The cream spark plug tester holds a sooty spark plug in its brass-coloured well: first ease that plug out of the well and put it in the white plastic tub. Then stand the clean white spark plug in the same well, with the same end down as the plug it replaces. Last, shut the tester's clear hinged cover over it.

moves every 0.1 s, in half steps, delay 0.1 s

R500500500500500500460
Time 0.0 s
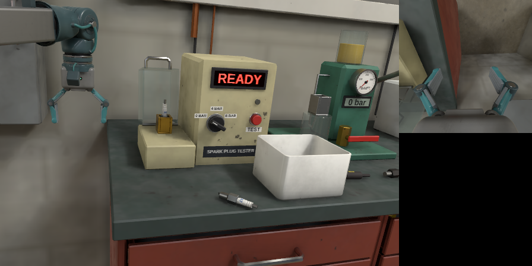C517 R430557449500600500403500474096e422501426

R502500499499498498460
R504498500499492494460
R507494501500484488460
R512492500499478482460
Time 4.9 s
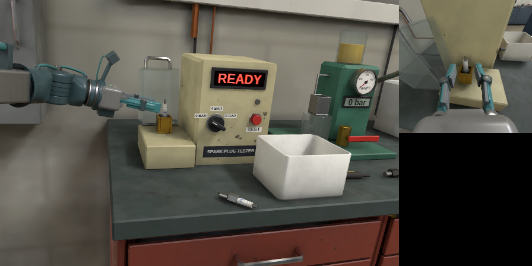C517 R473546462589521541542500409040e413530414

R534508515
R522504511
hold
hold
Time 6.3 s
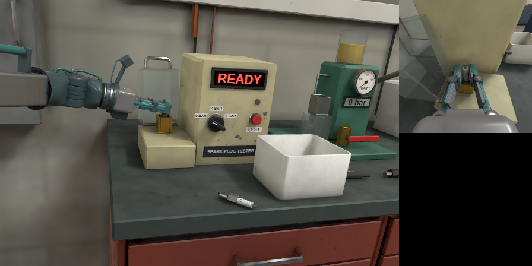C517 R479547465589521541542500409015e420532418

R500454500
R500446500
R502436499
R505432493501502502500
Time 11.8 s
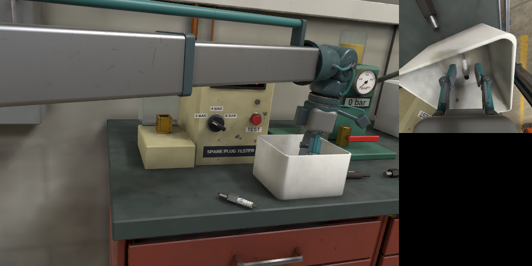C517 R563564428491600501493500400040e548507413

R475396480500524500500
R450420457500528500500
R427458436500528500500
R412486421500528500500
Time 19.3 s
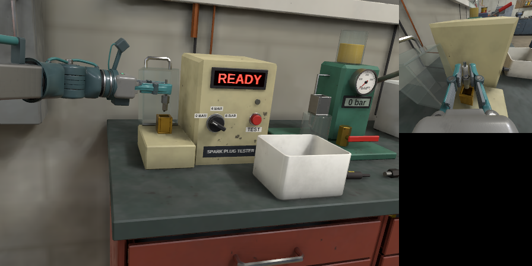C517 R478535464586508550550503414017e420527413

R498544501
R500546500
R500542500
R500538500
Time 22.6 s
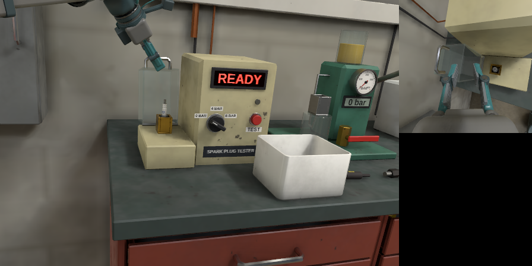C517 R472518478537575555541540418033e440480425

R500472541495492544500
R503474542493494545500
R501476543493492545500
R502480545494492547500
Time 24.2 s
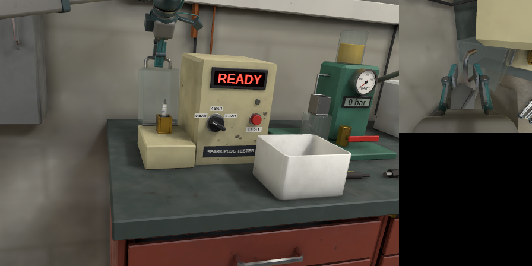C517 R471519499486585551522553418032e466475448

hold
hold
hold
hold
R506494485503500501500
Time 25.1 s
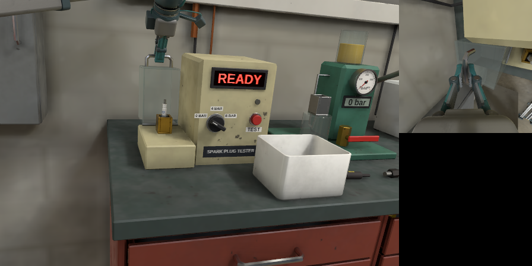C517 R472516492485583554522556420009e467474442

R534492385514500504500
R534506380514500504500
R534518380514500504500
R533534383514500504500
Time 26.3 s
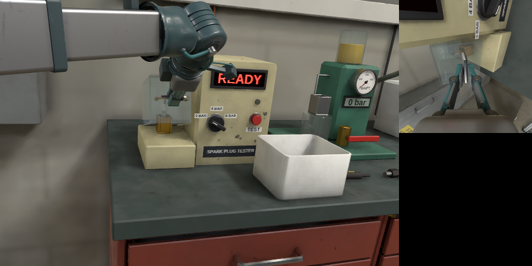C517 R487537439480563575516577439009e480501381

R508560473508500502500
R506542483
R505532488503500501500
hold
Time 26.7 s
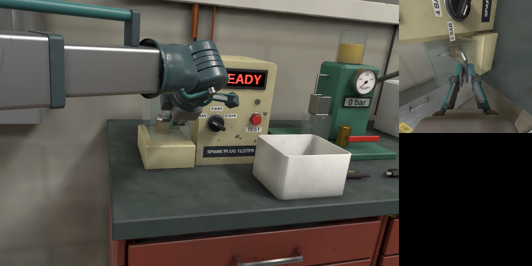C517 R488548434479559578515581443009e481513374

hold
R501502497
hold
hold
R501502497500500500523
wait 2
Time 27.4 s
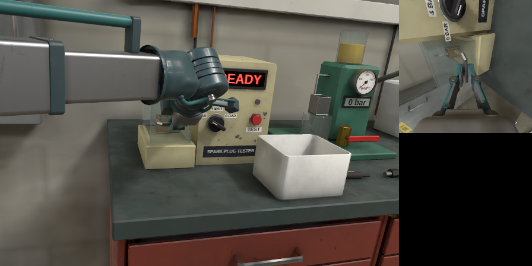C517 R488549433479558578515581444009e481515373

R500500500
hold
hold
R502496495
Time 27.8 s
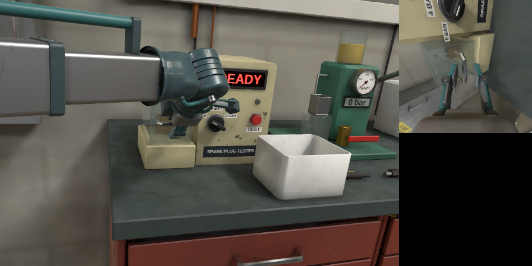C517 R488549433479558578515581444032e481515373

R505488484
R510472465
R515454446
R519438436
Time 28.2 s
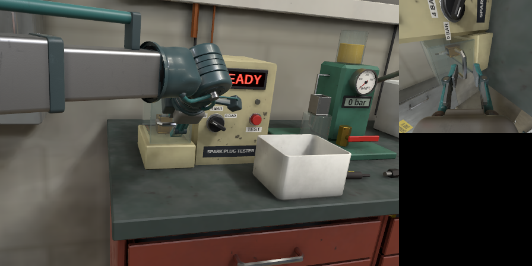C517 R489547429479559578515581443032e482514371

R518430437
R515434446
R511448459
R509466475
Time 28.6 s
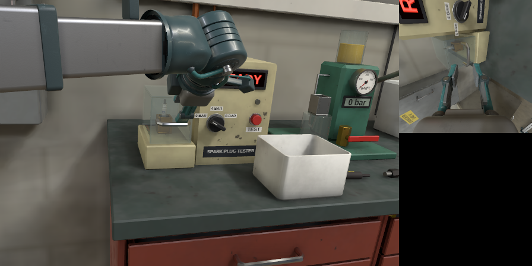C517 R492535419479559578515581443032e484504361

R503484489
hold
hold
hold
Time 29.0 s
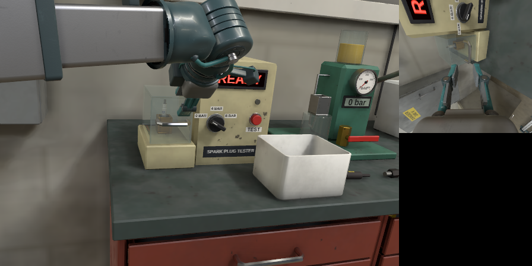C517 R493532417479559578515581443032e484500358

hold
hold
hold
hold
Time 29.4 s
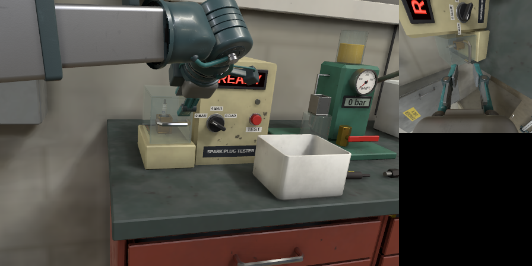C517 R493532417479559578515581444032e484500358

hold
hold
hold
hold
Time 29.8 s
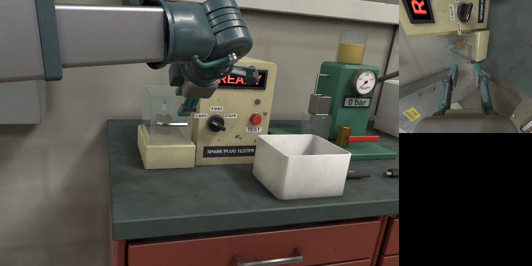C517 R493532417479558578515581444032e484500358

done
